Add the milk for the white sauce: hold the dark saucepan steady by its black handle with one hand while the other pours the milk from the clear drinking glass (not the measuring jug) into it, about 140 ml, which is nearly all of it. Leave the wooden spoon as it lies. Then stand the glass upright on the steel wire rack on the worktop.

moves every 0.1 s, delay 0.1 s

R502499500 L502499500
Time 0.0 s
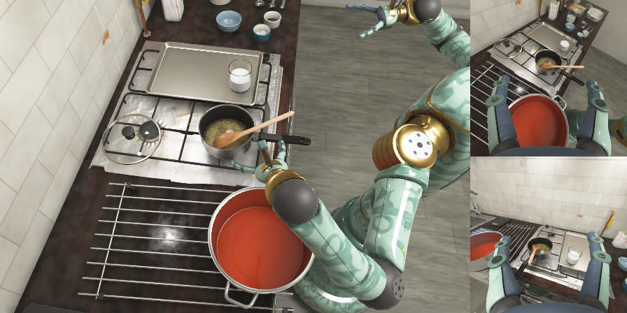C559 R572638428401508486485488598083t500451596i500549597e657675457 L510642335474552581592488537083t500550596i500451597e563663281

Lt500502499i500498499
Lt500509496i500491496
Lt500517490i500483490
Lt500519485i500480485
Lt500515487i500485487
hold
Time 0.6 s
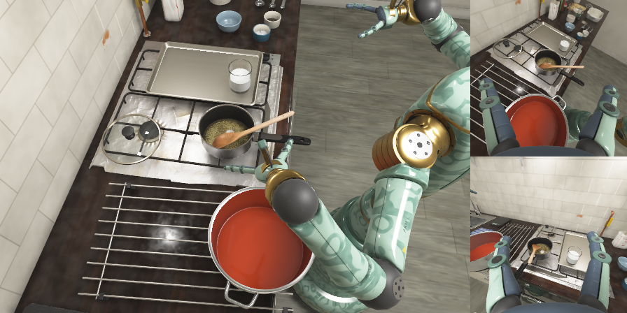C559 R572638428401508486485488598083t500451596i500549597e657675457 L510642335474552581592488537083t500568584i500433586e562663281

hold
hold
R501500499t500501500i500499500 L502499500t500500501i500501500
R499503499t500509500i500488500 L502500504t500488510i500511509
R497508498t500512500 L502501510i500512509
R492515496t500511499i500490499 L502503519t500491507i500505504
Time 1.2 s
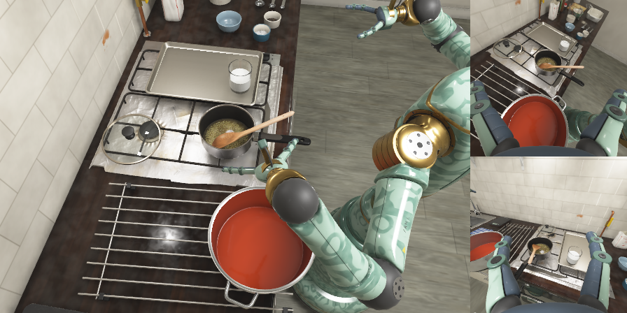C559 R572639428401508486485488598081t500453597i500546597e657676457 L510642336474552581592488537083t500570582i500432585e562663281

R488522493500501499500t500506500i500498500 L502505528499499501500t500496503i500504503
R484530490499503495500t500511501i500481500 L502508537t500505497i500506504
R482537487498504492500t500499500i500497500 L503511544498498501500t500499501i500503502
R483540485497505491500t500498499 L504513547498498501500
R485541482496505490500t500498499i500500499 L504515547498498501500
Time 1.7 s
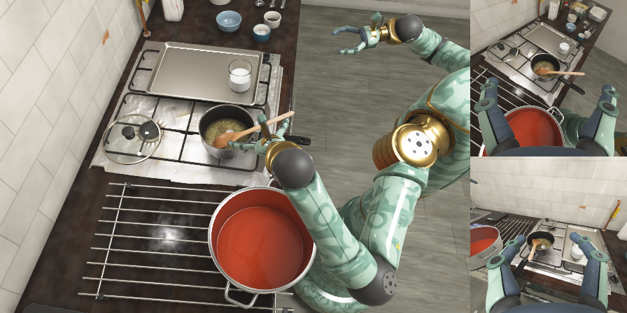C559 R564653424402515490488490599049t500468597i500528598e650685453 L511646353472553580591490539083t500564588i500441591e558660282

R487541479497506489500i500504500 L504516547498497501500t500498501
R489540478497506489500t500501500i500503500e481519483 L504517547498497502500e471490518
R492540476497506489500e484518481 L505518546498498502500
R495540475497506489500e486519478 L505519545498498501500
R498540474496505489500e488519476 L505520545498497501500
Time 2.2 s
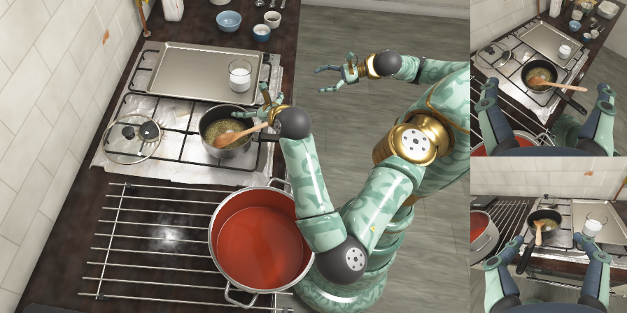C559 R556677413406534499498498600057t500466596i500533597e639697443 L512656380467556576590494543083t500560590i500441591e544654290

R500540473496505489500e490519476 L504520545498497501500
R502538473497506489500 L504522544497497501500
R504537474498505490500 L504523543497497502500
R505532478498503493500 L503523543498498502500
R506526484498502496500 L503524543498498501500
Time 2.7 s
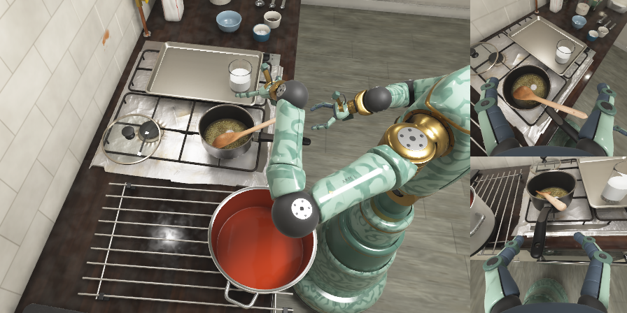C559 R555699398415553505509504600057t500466596i500534597e635708430 L514669404462559571588498548083t500560590i500441591e527653312

R505519490e505505493 L503526542499498501500
R504511495500500499500 L503527541
R502505498 L502528539
L501529538
L500531537e499512538
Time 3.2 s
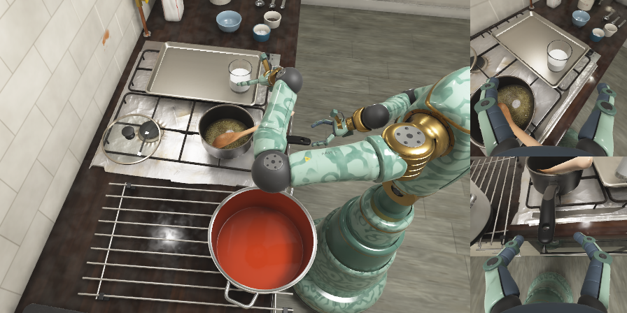C559 R557709393418557506511505599057t500466596i500534597e637711425 L515684428460560570587500550083t500560590i500441591e519659336

L499531534e502513537
L498527528
L497524520
R502499499 L498517512
L499510507
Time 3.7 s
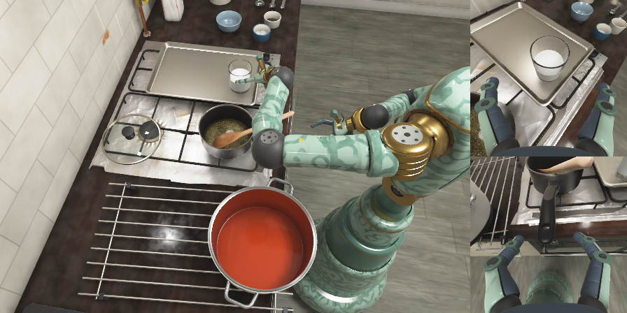C559 R557709393418557506511505599057t500466596i500534597e637711425 L513700445460560570587500550083t500560590i500441591e520666353

L500504503
hold
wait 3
R502499500 L502498499
L503498499
R502499500
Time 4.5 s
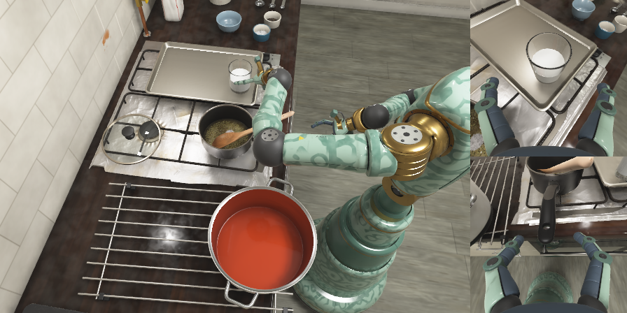C559 R557708393418557506511505599057t500466596i500534597e637711425 L513703447460560570587500550083t500560590i500441591e521668355

hold
L502499500499500500500
hold
Rt500504500i500496500 L501500501t500497502i500505503
R499501499t500509500i500488499 L499502503t500489505i500516507
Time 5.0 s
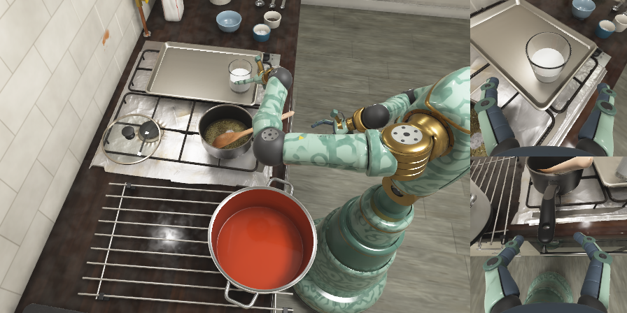C559 R557708393418557506511505599057t500466596i500534597e637711425 L513703447460560569587500550083t500560590i500441591e521667355

R496504499t500503500i500496500 L496506507t500495503i500507504
R492507500t500497500i500503500 L493511512t500501500i500498499
R489509500 L491516517500499500500t500504498
R486510500500501500500t500497500 L488519522
R487509500 L488518522
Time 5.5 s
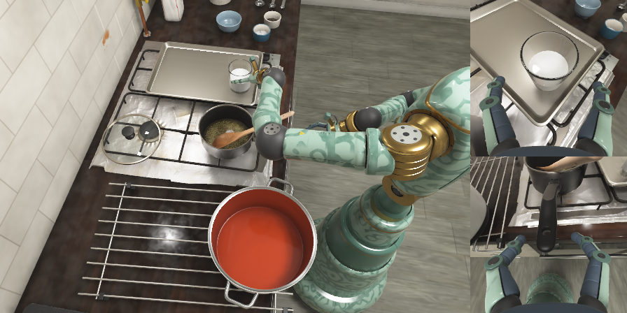C559 R552712393418557506511505599053t500467596i500531597e636712424 L509709454460560569586500551083t500556593i500446594e523670361

R491507500 L491515518
R494505500 L494510512500500501500
R495504500 L497506508
R497502500 L498504505
R499501500 L499503503
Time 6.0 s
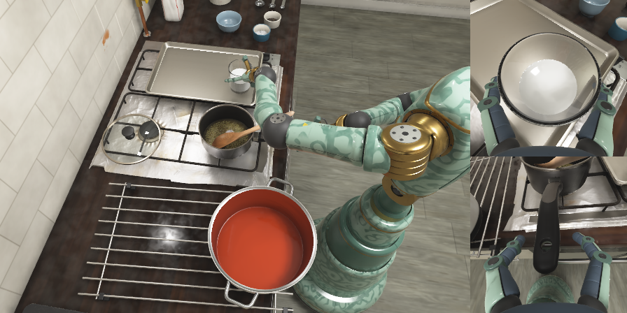C559 R547716394418557507512505599054t500467596i500532597e633712422 L504716462459560569586500551083t500557592i500444593e527674371

R500500500
L502499500
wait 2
R501499499t500507500i500495500
R501499498t500513500i500488500
hold
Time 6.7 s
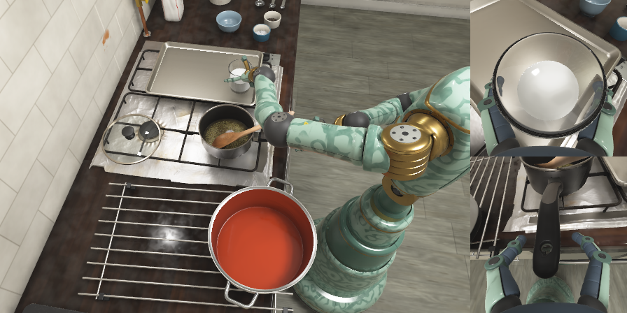C559 R546716393418557507512505599044t500473597i500528597e633712422 L503717462459560569586500551083t500557592i500444593e528674372

Rt500510500i500488500
Rt500502499i500496499
Rt500503499i500496499
Ri500497499
Rt500503500i500496499
